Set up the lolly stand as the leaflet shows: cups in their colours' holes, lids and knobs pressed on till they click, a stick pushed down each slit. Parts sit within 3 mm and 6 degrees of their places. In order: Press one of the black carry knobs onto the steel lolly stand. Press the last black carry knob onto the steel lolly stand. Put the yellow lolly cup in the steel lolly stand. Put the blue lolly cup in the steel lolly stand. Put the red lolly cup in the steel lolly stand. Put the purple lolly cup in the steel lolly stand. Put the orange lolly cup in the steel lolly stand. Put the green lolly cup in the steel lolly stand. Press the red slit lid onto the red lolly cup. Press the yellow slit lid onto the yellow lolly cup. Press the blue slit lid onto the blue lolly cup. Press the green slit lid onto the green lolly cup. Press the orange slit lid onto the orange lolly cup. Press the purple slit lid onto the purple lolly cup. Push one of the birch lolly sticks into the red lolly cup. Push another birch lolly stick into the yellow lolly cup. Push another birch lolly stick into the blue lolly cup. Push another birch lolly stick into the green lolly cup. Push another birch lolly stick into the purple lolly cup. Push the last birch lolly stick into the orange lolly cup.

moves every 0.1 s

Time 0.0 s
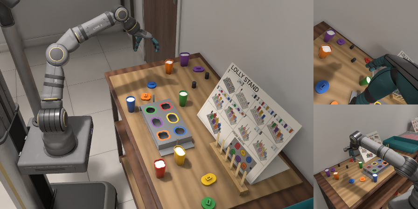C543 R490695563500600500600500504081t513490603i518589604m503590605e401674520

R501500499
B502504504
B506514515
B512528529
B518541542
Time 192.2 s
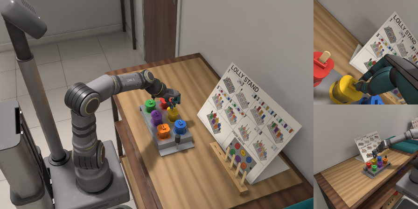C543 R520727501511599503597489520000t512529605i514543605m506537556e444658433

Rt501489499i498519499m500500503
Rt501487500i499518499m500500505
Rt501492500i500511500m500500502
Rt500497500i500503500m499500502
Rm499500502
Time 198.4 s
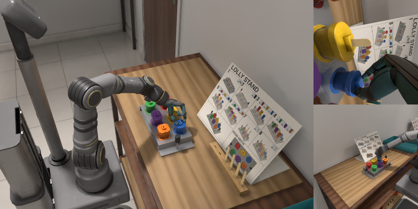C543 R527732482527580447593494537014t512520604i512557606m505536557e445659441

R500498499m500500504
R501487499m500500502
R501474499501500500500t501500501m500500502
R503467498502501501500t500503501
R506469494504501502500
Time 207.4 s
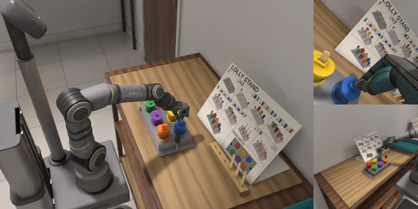C543 R527727481508600503597492522000t513532605i514542605m505537556e439658426

Rt502507498i501495499
hold
hold
Rt500504499i500498499
Rt499500500i500501500
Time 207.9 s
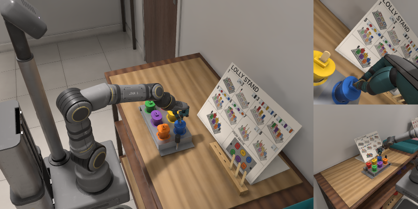C543 R527727481508600503597492522000t513532605i514542605m505537556e439658426

Rt500499500
Rt500499500i499503501
Rt500499500i499504501
Rt500498499i499505500
Rt500493499i498512500m500500502
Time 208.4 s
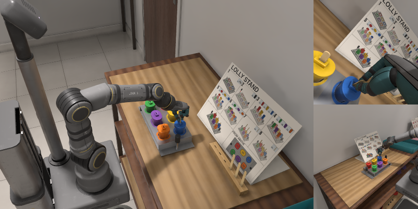C543 R527727481508600503597492522000t513529605i514544606m505537556e439658426

Rt500492500i498515501m500499504
Rt500495500i499510499m500500505
Rm500500502
Rm500500502
hold
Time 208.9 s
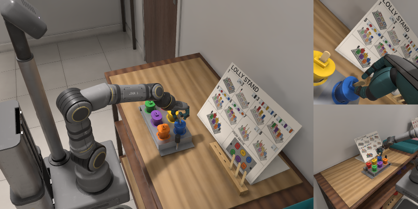C543 R527727481508600503597492522011t513523604i513556605m506537561e439658426

R501494499
R501483499m500500501e500501492
R506475494
R515473486
R527478474
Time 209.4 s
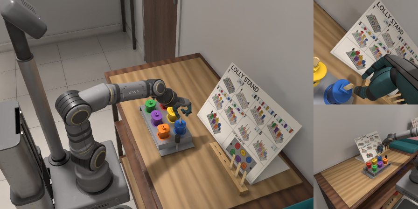C543 R529720478508600503597492522011t513522604i513556605m506537562e439658424

R537485465500501501500
R544492458
R547496455499501501500
R548500453
R547502453
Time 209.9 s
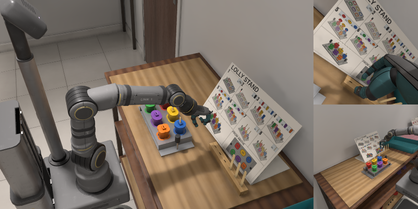C543 R546717461506600503598494521011t513522604i513556605m506537562e444658428

R548503453
R548504453
R548506453499501499500
R548509454
R544512458
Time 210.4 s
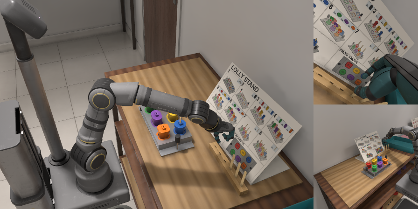C543 R566719441506600501598494520011t513522604i513556605m506537562e459662443

R537514465500500500500
R526513475
R514508486
hold
hold
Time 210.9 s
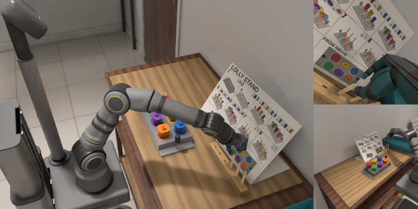C543 R574723433506600501598494520011t513522604i513556605m506537562e471667444

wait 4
R500499500
hold
hold
R500507500t500505500i500495500
R500514500
R500520500t500505500i501495500
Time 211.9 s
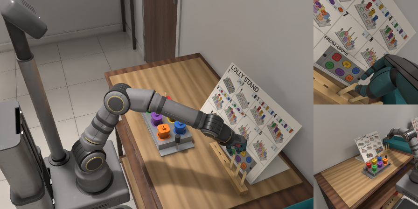C543 R574726433506600501598494520006t513526605i513552605m506537562e471667444

R501519500t500505500i501495500
R501515500t500504500i501495500
R500510500t500505500i500495500
R500505500t500505500i500495500
Rt500505500i501495500
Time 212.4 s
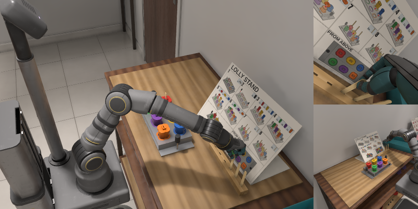C543 R574731433506600501598494520000t513533605i514546606m506537562e472668444

Rt500504500
Rt500504498i501495498m500500499
Rt501505498i501494498m500500497
R500498499t501508498i501493498
R500485499m500500497
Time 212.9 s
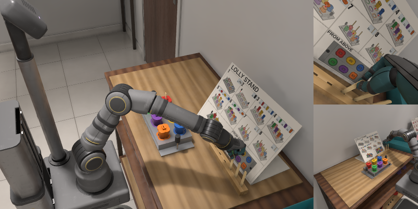C543 R574730433506600501598494520000t513532605i515542605m506537559e472668444

R499470500m500500497
R492459504t501509497
R482457509e475487500
R467461516e459481494
R453467524500500500500e446478483
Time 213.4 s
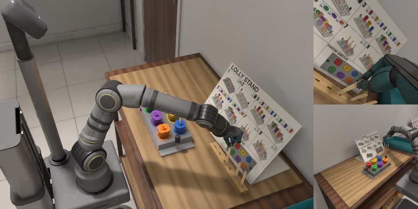C543 R567715437506600501598494520000t513534605i515544606m506537557e465664444

R445474530
R441480534
R442484536501499501500
R443485539
R443484541m500500499
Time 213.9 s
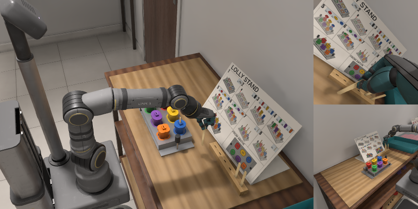C543 R544707452506600502598494521000t513534605i515544606m506537557e442658424

R444485543
R444487545499500500500
R446489547
R448490549
R450491551
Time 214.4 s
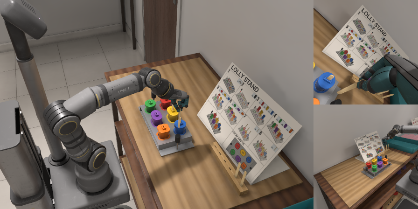C543 R522702471507600501598493520000t513534605i515544606m506537556e431660415

R452493554
R454494556
R457496558501499500500t502508498
R459498559
R463500561
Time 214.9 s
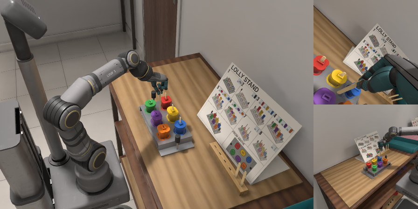C543 R505700492507600502598493521000t513534605i515544606m506537556e431659419

R467503561
R475509556
R483514546
R490512529
R496507514
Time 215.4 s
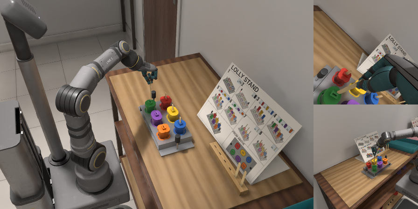C543 R495704514507600502598493521000t513534605i515544606m506537556e437658432

hold
hold
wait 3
R502500498
hold
hold
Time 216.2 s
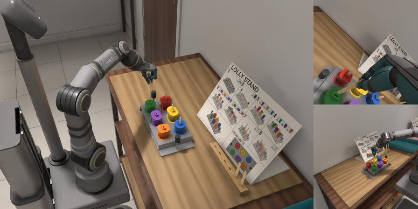C543 R495704514507600502597493521000t513534605i515544606m506537556e437658432

hold
hold
R501500499499502501500
R500501499498504502500
R500505499498504502500
R501508499499503502500
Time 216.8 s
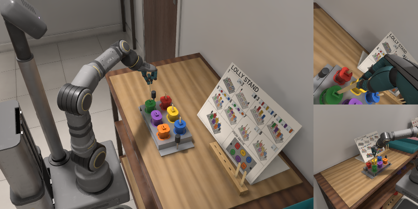C543 R495705514505600500598495518000t513534605i515544606m506537556e438658433

R501510499
R501510499
R501508499
hold
hold
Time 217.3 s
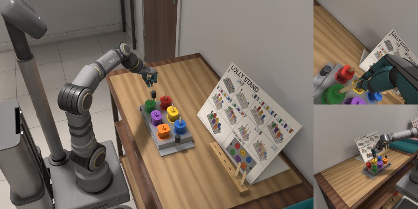C543 R495708514504600500598496517000t513534605i515544606m506537556e438658434

hold
hold
R501509500
R500518500
R500529500
R501535499
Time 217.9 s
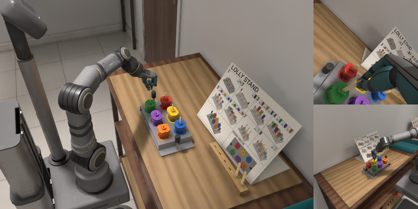C543 R495714514504600500598496517000t513534605i515544606m506537556e439658434

R501536499
R501534499
R500526500
R501518499
R501510499
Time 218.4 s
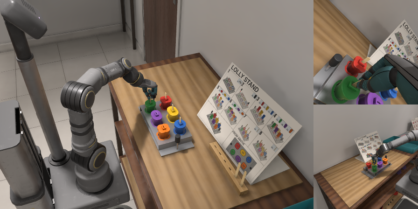C543 R495726514504600500598496517000t513534605i515544606m506537556e440658436

hold
hold
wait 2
Rt501504499i500497499
Rt499500500i500501500
Rt500499500
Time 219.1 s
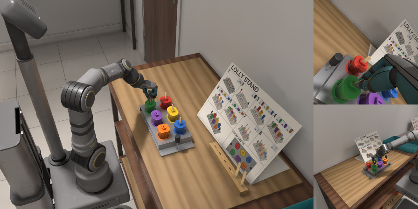C543 R495727514504600500598496517000t513533606i514544606m506537556e440658437

Rt500499500i500502501
Rt501499500i500503501
Rt501498499i500504500
Rt500493499i499508499m500500502
Rt499490499i498513500m500500504
